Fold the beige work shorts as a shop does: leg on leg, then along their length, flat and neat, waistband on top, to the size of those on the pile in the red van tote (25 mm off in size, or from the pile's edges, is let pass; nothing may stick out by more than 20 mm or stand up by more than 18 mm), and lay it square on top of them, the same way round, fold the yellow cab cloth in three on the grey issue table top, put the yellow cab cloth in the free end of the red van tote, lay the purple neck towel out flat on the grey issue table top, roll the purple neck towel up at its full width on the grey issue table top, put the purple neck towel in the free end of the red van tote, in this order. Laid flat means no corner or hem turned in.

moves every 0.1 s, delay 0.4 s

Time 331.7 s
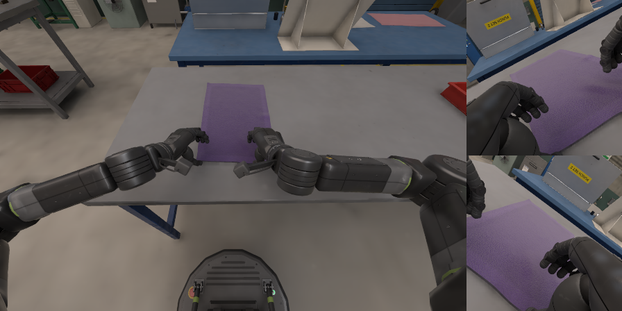C555 R520604327485594530487468594058t515510624i521584625m504584625r488584622l473586609e610576283 L478604326534591524482532407059t515490624i521416625m504416625r488416622l472414609e383582268 E500546

R507491499 L500491499498499501500
L500495499
hold
R500499499
hold
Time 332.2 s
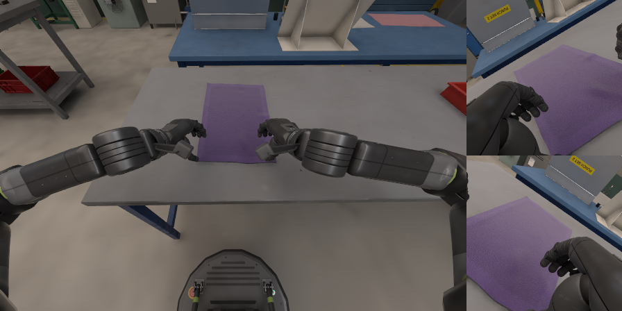C555 R527596326481596522487475596062t515508624i521585625m504586625r488586622l472588609e617569279 L477596326528594519483525404062t515492624i521415625m504415625r487414622l472412609e384576273 E500546

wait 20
L500499500
R500499501 L500499501 B498500500
R500499503 L500499503 B496500500
R499498504 L500499504 B495500500
R499498505 L500498505 B494499500
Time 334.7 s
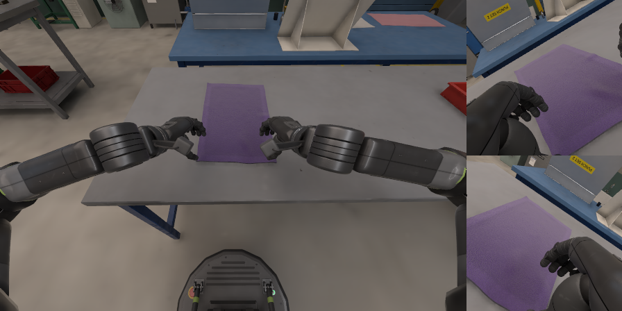C555 R527595326481596522486476596062t515508624i521585625m504586625r488586622l472588609e617569278 L477595326528594519483524404062t515492624i521415625m504415625r487414622l472412609e384576273 E500546

R499499508 L499499508 B492499500
R500499510 L499499510 B490499500
R500499510e498496503 L499499511 B489499500
R499499512 L499498512 B488499500
R499499513 L499499513 B487499500
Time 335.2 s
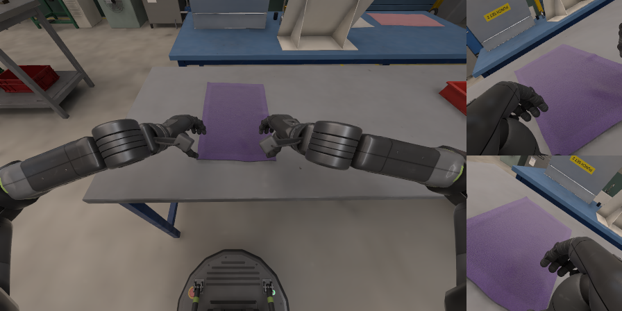C555 R527595328481596521486476596062t515508624i521585625m504586625r488586622l472588609e616569279 L477595328528594519483524404062t515492624i521415625m504415625r487414622l472412609e385576274 E500546

R499499515 L499499515 B486499500
R499498516 L499499516 B485499500
R499498517 L499498516 B484499500
R499498517 L499498516 B483499500
R498499517 L498499517 B483499500
